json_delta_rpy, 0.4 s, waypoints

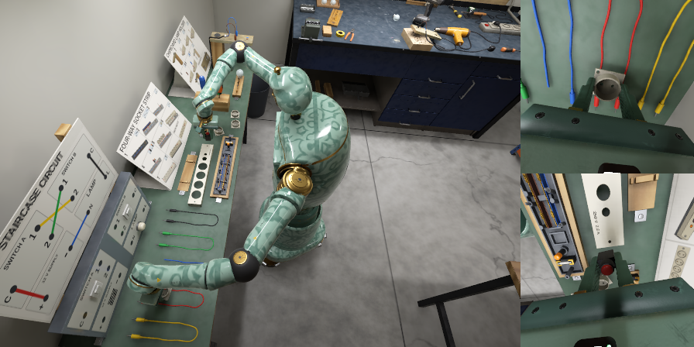R 495 -138 90, 1 -1 -100, 99 11 1, 25. L 520 570 59, 0 0 -100, 8 100 0, 41. Base. Camera 219 722 1085, 0 -56 -83, -99 -8 6

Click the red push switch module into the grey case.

{"right": {"position": {"x": -84.8, "y": 25.8, "z": -8.0}, "rotation": {"roll": 0.0, "pitch": 0.5, "yaw": -5.1}, "grip": 0.00}, "left": {"position": {"x": 0.0, "y": -0.2, "z": 0.2}, "rotation": {"roll": 0.1, "pitch": -0.1, "yaw": 0.0}, "grip": 0.28}, "base": {"forward": 0.2, "left": -0.2, "turn_left": 0.0}}
